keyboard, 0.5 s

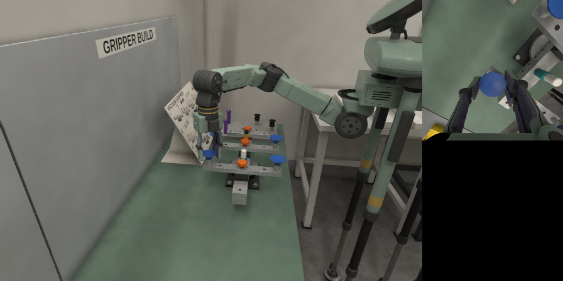R -13 458 813, 0 100 0, 89 0 46, 47. Base. Camera 644, -1 45 89, 100 1 0

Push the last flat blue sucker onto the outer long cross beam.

> d1 s1 x11
